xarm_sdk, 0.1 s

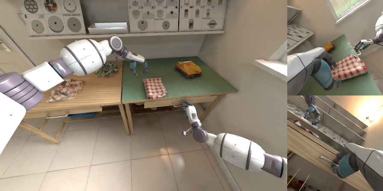R 673 -404 698, 90 -1 -44, 44 -2 90, 0, tips 22 55 151, 32 65 154, 6 63 152. L 836 -80 935, 3 -15 -99, -18 97 -15, 42, tips 21 -27 153, 30 -89 155, 6 -90 155. Base. Head -9 46. Camera 235 -12 1323, 69 -10 -72, -15 -99 0
right.set_servo_cartesian([673.2, -403.7, 698.2, 116.1, -0.6, 88.9])
right.set_gripper_position(0)
right.move_thumb(21.9, 54.6, 151.3)
right.move_index(32.2, 65.3, 154.5)
right.move_middle(5.7, 62.5, 151.5)
left.set_servo_cartesian([836.0, -80.4, 935.0, -171.5, 0.2, -169.7])
left.set_gripper_position(303)
left.move_thumb(21.5, -26.6, 153.0)
left.move_index(30.2, -89.4, 154.8)
left.move_middle(5.9, -89.5, 154.8)
base.move(0.0, 0.0, 0.0)
head.move(-8.6, 45.8)

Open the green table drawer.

right.set_servo_cartesian([665.8, -402.6, 698.2, 116.0, -0.4, 89.0])
right.move_thumb(24.4, 77.2, 140.5)
right.move_index(28.9, 46.0, 145.5)
right.move_middle(6.1, 59.9, 150.0)
left.set_servo_cartesian([835.7, -80.2, 935.3, -171.5, 0.2, -169.7])
left.set_gripper_position(304)
left.move_thumb(21.6, -26.3, 153.0)
left.move_index(30.1, -89.1, 154.8)
left.move_middle(5.9, -89.2, 154.8)
base.move(-0.1, 0.0, 0.0)
head.move(-8.7, 45.8)
